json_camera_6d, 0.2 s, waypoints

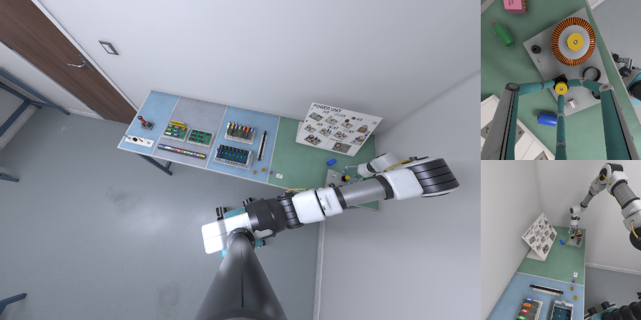R 695 113 1036, 0 36 93, -98 20 -7, 32, tips 0 -22 199, 20 11 200, -19 11 200. Base. Camera 1927, -1 -36 -93
{"arm": {"position": [0.695, 0.113, 1.036], "rotation": [0.215, 0.912, -0.350, -0.977, 0.202, -0.075], "gripper": 0.032, "thumb": [0.000, -0.022, 0.199], "index": [0.020, 0.011, 0.200], "middle": [-0.019, 0.011, 0.200]}, "base": [0.000, 0.000, 0.000]}

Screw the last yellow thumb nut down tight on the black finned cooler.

{"arm": {"position": [0.695, 0.113, 1.036], "rotation": [0.712, 0.655, -0.253, -0.702, 0.665, -0.256], "gripper": 0.032, "thumb": [0.000, -0.022, 0.199], "index": [0.020, 0.011, 0.200], "middle": [-0.019, 0.011, 0.199]}, "base": [0.000, 0.000, 0.001]}
